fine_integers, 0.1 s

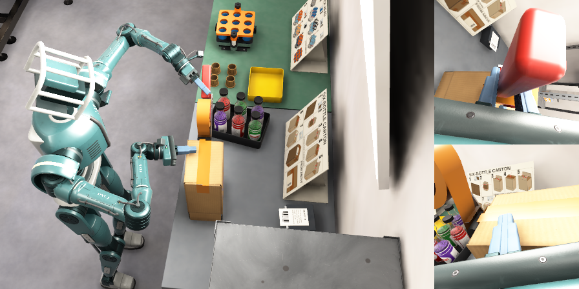R 479 29 1158, 94 27 -18, 28 -96 1, 0. L 513 237 1266, 73 -54 -42, 4 -58 81, 22. Base. Camera 720 -1047 2703, -8 58 -81, 99 11 -2
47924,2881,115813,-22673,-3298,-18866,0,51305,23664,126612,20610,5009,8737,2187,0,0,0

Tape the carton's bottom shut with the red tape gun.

48013,2851,114463,-23099,-3450,-18376,15,51449,22947,124378,20246,5167,8501,25,-1,-21,-3
